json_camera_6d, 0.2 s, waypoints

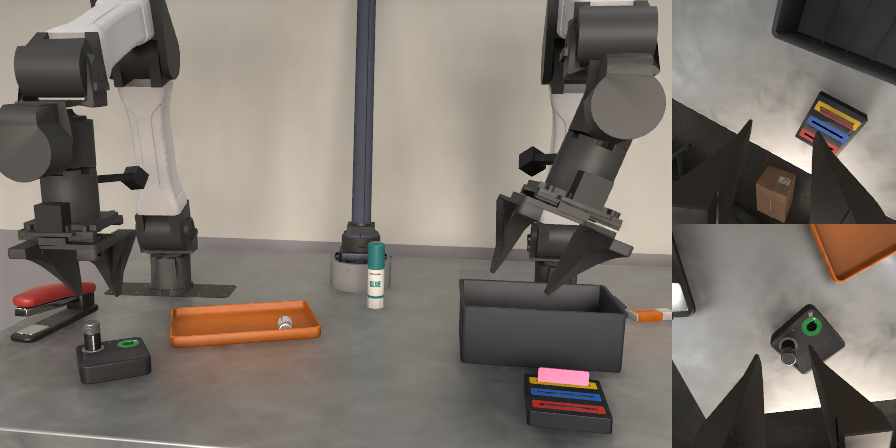R -276 71 790, 0 98 21, 99 2 -11, 45. L 194 51 703, -37 92 13, 93 37 1, 58. Camera 309, 0 -98 -19
{"right": {"position": [-0.276, 0.071, 0.790], "rotation": [0.112, -0.212, 0.971, 0.994, 0.020, -0.111], "gripper": 0.045}, "left": {"position": [0.194, 0.051, 0.703], "rotation": [0.040, -0.121, 0.992, 0.929, 0.371, 0.007], "gripper": 0.058}}

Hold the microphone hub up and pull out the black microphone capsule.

{"right": {"position": [-0.276, 0.072, 0.788], "rotation": [0.113, -0.207, 0.972, 0.994, 0.020, -0.111], "gripper": 0.045}, "left": {"position": [0.191, 0.051, 0.703], "rotation": [0.037, -0.117, 0.992, 0.923, 0.385, 0.011], "gripper": 0.058}}
